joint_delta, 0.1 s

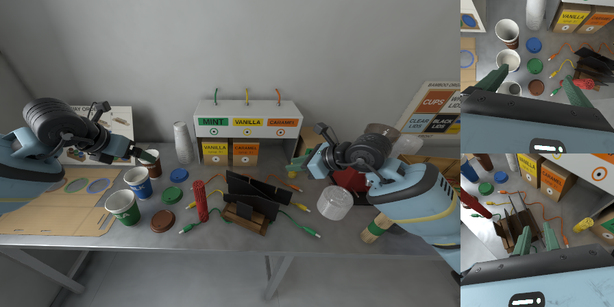R joints 57 42 -32 110 -119 71 -10, 553 -192 237, 55 49 -68, 75 -64 15, 26. L joints 66 52 -32 115 -120 92 28, 526 296 286, 55 -14 -82, -25 -97 0, 110. Torso joints 490. Base. Head 1 38. Camera 136 2 606, 79 2 -62, 2 -100 0

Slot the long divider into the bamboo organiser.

R538437447389526512422500 L499500500500500499500500 B500500500
